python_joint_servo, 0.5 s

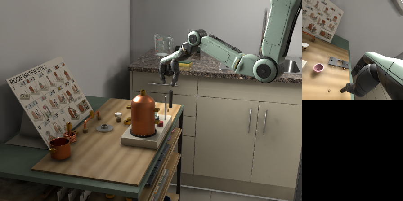R joints 25 0 110 0 -70 0, 549 -200 1008, 6 -2 -100, 90 -43 6, 17, tips 20 31 148, 20 82 150, 8 52 90, -13 48 79. Torso joints 838. Base. Camera 222 1445 1504, 23 -91 -33, -97 -24 1
arm.servo_j([0.442, 0.006, 1.922, 0.004, -1.224, 0.008])
arm.gripper.move(0.017)
arm.move_thumb(0.020, 0.031, 0.148)
arm.move_index(0.020, 0.082, 0.150)
arm.move_middle(0.008, 0.052, 0.090)
arm.move_ring(-0.013, 0.048, 0.079)
torso.move(0.838)
base.move(0.000, 0.000, 0.000)

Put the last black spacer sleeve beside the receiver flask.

arm.servo_j([0.515, 0.006, 1.864, 0.044, -1.163, -0.066])
arm.move_thumb(0.020, 0.030, 0.149)
